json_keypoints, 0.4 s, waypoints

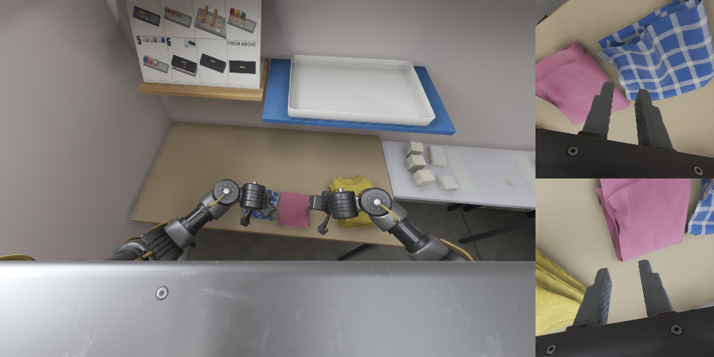R 423 -187 890, 38 14 -91, 10 98 19, 30. L 430 4 860, 26 -19 -95, 75 66 7, 24. Base. Head 0 60. Camera 117 0 1621, 50 0 -87, 0 -100 0
{"right": {"points": [376.5, -202.7, 999.5, 420.1, -210.9, 885.2, 425.1, -162.1, 894.5]}, "left": {"points": [399.1, 27.5, 974.0, 446.3, 19.0, 861.8, 413.6, -10.0, 858.8]}, "base": [0.0, 0.0, 0.000], "head": [0.001, 1.048]}

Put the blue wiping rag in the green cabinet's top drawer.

{"right": {"points": [376.3, -202.4, 999.8, 420.0, -210.5, 885.6, 424.9, -161.7, 894.9]}, "left": {"points": [401.2, 10.6, 971.2, 447.2, 19.6, 858.6, 431.2, -21.2, 857.3]}, "base": [0.1, 0.0, 0.000]}
